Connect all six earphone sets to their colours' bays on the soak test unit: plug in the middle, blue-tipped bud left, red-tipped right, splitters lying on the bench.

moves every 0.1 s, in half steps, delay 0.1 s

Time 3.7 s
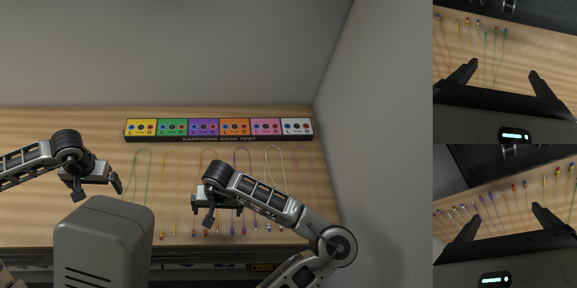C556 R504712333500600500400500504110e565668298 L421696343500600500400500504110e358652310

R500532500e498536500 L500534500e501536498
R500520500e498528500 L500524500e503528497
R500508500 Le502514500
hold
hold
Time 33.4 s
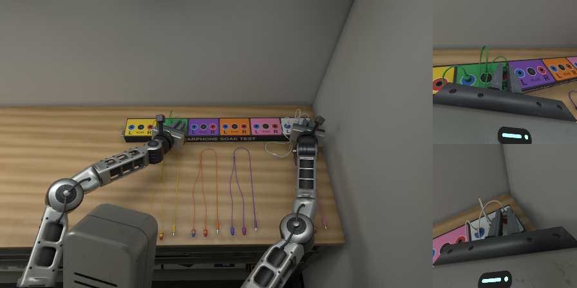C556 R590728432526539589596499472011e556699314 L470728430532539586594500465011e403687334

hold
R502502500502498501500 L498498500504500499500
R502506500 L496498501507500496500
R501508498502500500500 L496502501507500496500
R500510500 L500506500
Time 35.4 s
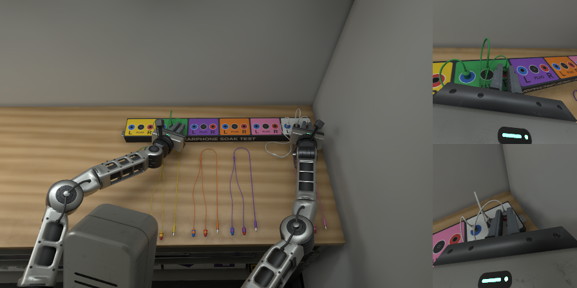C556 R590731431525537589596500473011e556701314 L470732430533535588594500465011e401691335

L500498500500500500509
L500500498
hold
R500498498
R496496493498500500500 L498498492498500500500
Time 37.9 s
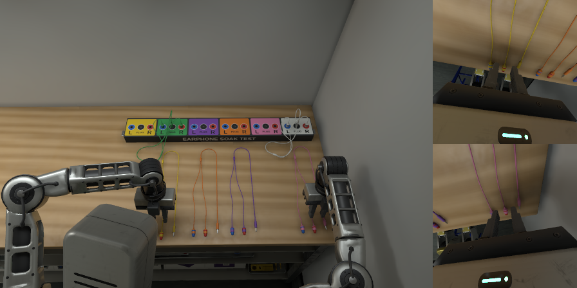C556 R583734338501597474600500504026e577684281 L459734334500596474600500499026e391666327

R500516477487498499500 L500516475487498499500
R499508490 L499508490
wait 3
R500500500
hold
hold
R498508500498502500496 L501508498496500501496
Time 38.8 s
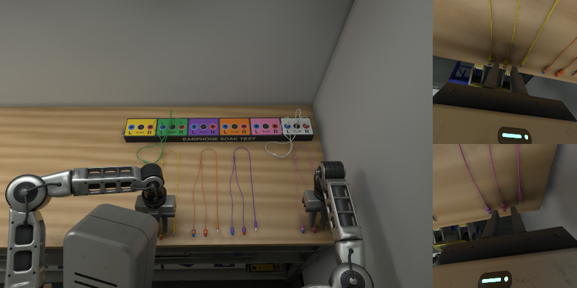C556 R583737334501594466600500504026e577686280 L459737329500594466600500500026e391669329

R498518500494504500500 L501518498494500500500
R499524502492502500500 L501526498492500500500
R499526502492502500500 L501526498492498500500
R498520500 L503520497
R498512500 L502512500
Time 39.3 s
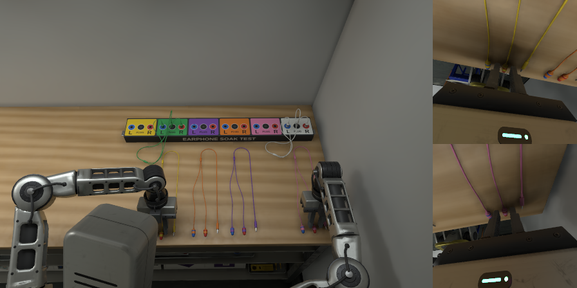C556 R582742334501592461600500502022e576686283 L459742328500592461600500501022e392673330

hold
hold
R500500500500500500478 L500500500500500500478
hold
hold
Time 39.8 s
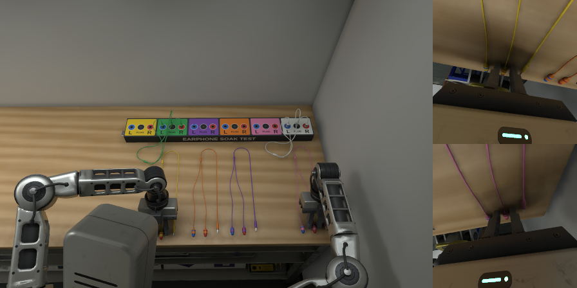C556 R582743334501592461600500502018e576687284 L460743328501592461600500501020e392674331

hold
hold
hold
R501492504502500500500 L499492502502500500500
R501480510506500500500 L499482511506500500500
R498462532515500500500 L498464532515500500500
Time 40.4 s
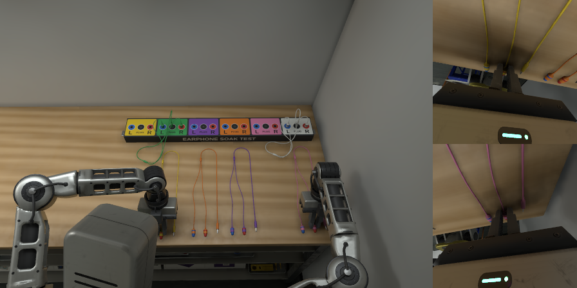C556 R582742335501592462600500502011e576687284 L460742329501592462600500501011e392674330

R495450553525502502500 L495448555525502502500
R482448575533506502500e488474509 L482446577536506503500
R469454588542510504500e488476511 L469456590542512504500
R452466595545514505500 L453470599544516503500
R440480596545520505500 L441480600545520505500
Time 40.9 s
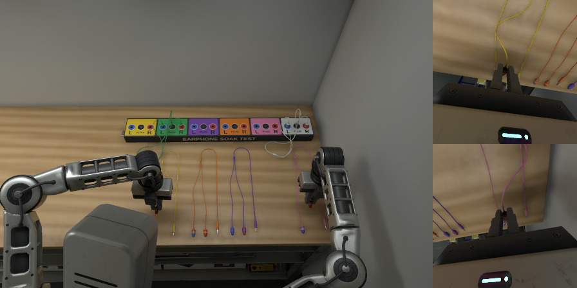C556 R577729353497600491600502497011e574682286 L455730348498600491600502495011e391665326

R435486595546522503500 L437486601544524503500e458482482
R435486595546522503500 L439488600544524503500
R438486596546522503500 L443486599546524501500
R444486597547522498500 L447484600547524496500
R457482600548516496500e488494518 L461484605546518494500
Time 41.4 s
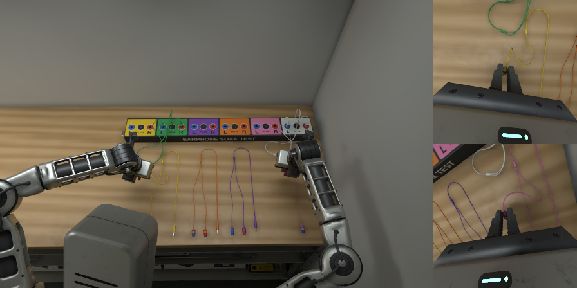C556 R560725380498594533597509479011e572680290 L438726376499594534596510475011e379661322

R470480602550508494500e484492525 L476482607548512492500
R485482605551502491500 L489480612550506487500
R494482607551498489500 L500480614550502485500
R500484605548498488500 L508484612547502484500
R507494599546498484500 L513494606545500482500e517536525
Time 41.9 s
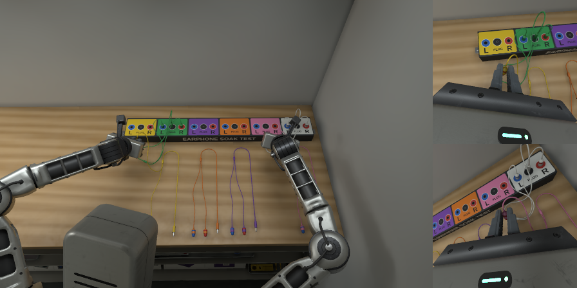C556 R555719408507569572597512479011e567680297 L434720406511569571595513473011e373666322

R513510592541498481500 L520510594540500478500e520548530
R518526580534498481500 L528526578533500475500
R517536560527498483500 L525536560523500478500
R514538538517498485500 L521536540514500484500
R509530518508498492500 L513528519508498490500
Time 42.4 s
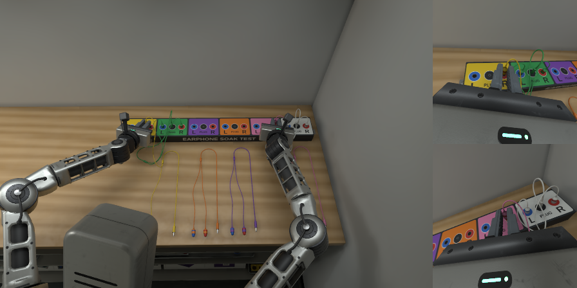C556 R559724429514542590599502484011e560688309 L439725428521542588597503475011e377680330

R504520507 L506520507
R502510501
L502502500
hold
hold
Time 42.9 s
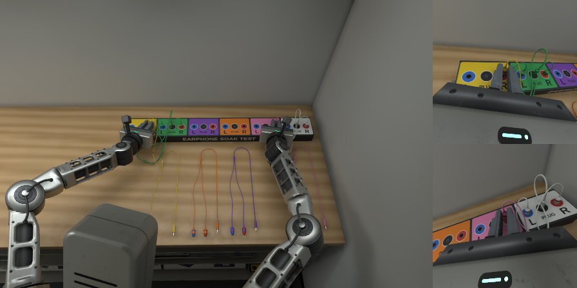C556 R559728431514540591599501484011e559692311 L440728430522540589597500476011e379686332

hold
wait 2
R502502500504500499500 L498504500504500499500
R504506501508502498500 L496506501508500498500
R504512501 L498510500
R502512501 L500512500
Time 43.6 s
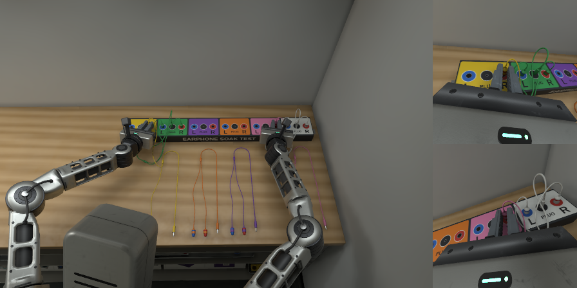C556 R560729431515537592599500484011e559694310 L440729430522537590597500476011e378688332

R500518500 L500520500
R500526500 L500526500e500510500
R500530500 L500532500498500500500e505510503
R500534500 L500534500
L500528502
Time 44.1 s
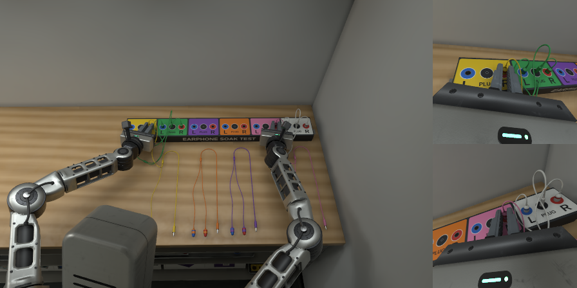C556 R560731431515535593599500483011e560697310 L440732429522534591597500476011e378691332

R500522500 L500524500
R500512500 L500514500
R500502500 L500504500
R500500500 L500500500
hold
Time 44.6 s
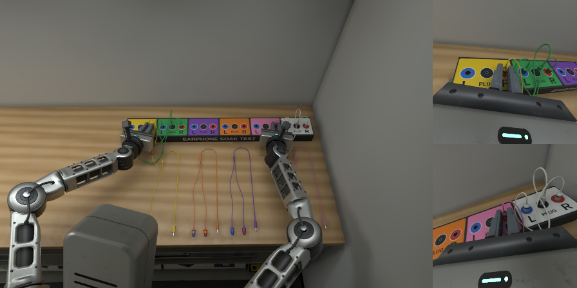C556 R560731431515536592599500484011e560697310 L440732430522536591597500476011e378691332

hold
R500498500500500500510 L500500500500500500510
L500500500500500500509
hold
R500500500
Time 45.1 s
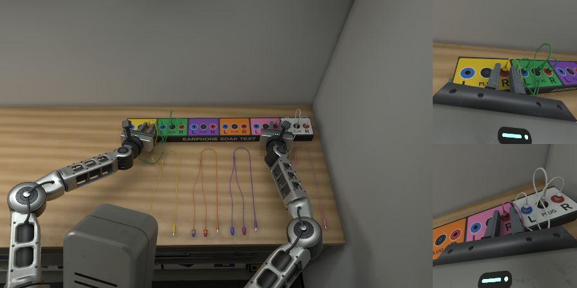C556 R560731431515536592599500484021e559696310 L440732429522536591597500476020e378690332

R499498496498500500500e500486498 L499498496498500500500
R499496488496500501500 L497496486496500501500
R495488470490500501500 L492490469490500502500
R493484446482500502500 L487482450483500504500e477446481
R491474424474500504500 L483474426473500507500e472426470
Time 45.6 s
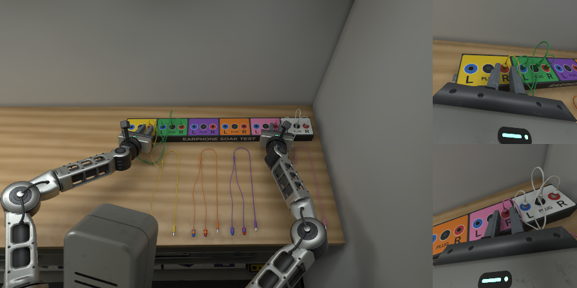C556 R559729426515542590599500483021e561692308 L439730425522541588597500476020e376687331

R490470405464500505500 L481468408465500507500e469418460
R494474396456498505506 L488474398457498509506
R506484395452496506500 L506484393453494510500
R526500399451496508500 L527498394451494510500
R541512403448494507500 L546510396449492511500
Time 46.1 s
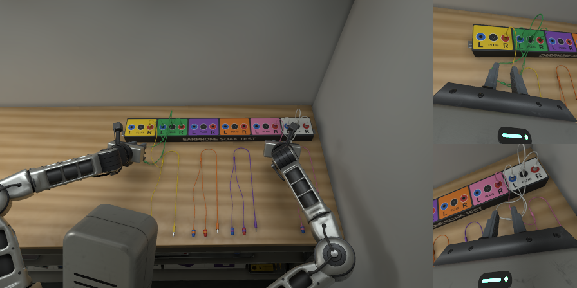C556 R559723400511572569599499485027e570681293 L437724398515571568598499479026e370668322

R552518404448492507500 L554518397449490511500e558476508
R556520403448490507500 L559520398449488509500e565486512
R556518403448492505500 L561518398448488507500e564496515
R556516403447492503500 L561516398448488505500
R558514403447492503500 L561516398448488505500
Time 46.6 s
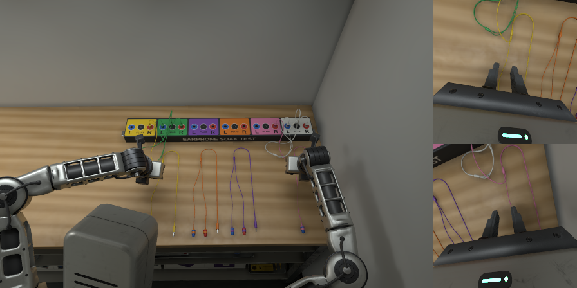C556 R573728373502596529600500492027e574681286 L452728370503596529599500489026e384663324

R559516400447492501500 L563516397447490503500
R558518403449494501500 L559514400449490503500
R553518408451494500500 L552516404453490502500
R543522419456496499500 L540522415459492500500
R531526434467498498500 L526528432467496500500
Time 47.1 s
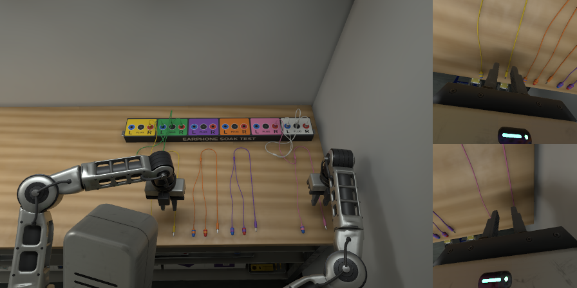C556 R587732347500598483600500500027e574682286 L467732343500598482600500499026e398668328

R521526451477498500500 L512526451477498500500
R513520470485500500500 L505520470487498499500
R505512486 L500512485493500498500
R501506496498500499500
L500502500498500500500
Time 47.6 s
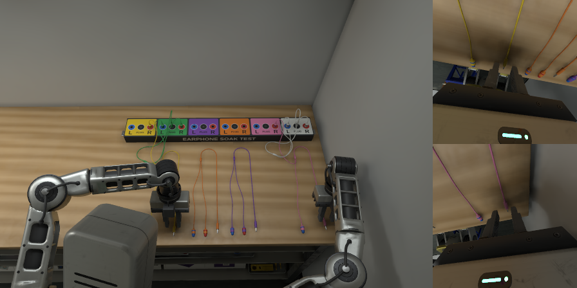C556 R591737338500595468600500500027e575685285 L469737333501594467600500500026e401674331

hold
L500500500
hold
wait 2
R500508500496500501496 L500508500498500500496
R500516502492500500500 L500516498494498500500
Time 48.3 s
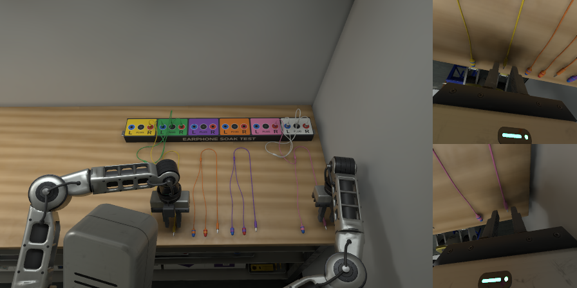C556 R591738338500594467600500500027e575685285 L469738333500594466600500500023e401674331

R500522502492498500500 L499522496492498500500
R500522500494498500500 L500524498494498500500
R500518500 L501518498496500499500
R500510502498500500500 L500512500
R500504500
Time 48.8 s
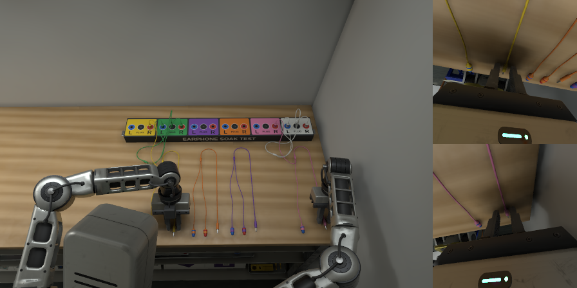C556 R591743338501592462600500501023e574686289 L469743332501592461600500501022e401679332

hold
R500500500500500500477 L500500500500500500478
hold
R500500500
hold
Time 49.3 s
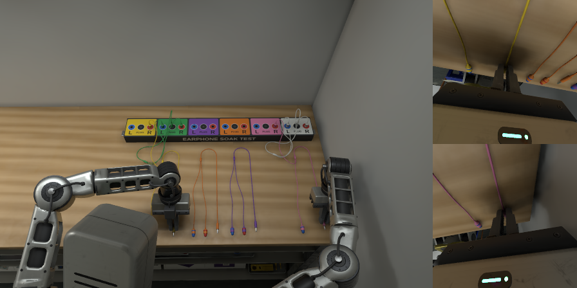C556 R591743338500592461600500501007e573686290 L469743332501592461600500501007e401679332

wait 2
R499492504504500499500 L501490504502500500500
R497480513506500500500 L501478512506500500500
R492460535516500500500 L497460536517500502500
R486446559529500499500 L492446560529500501500
R473444581539502500500 L480444584539502500500
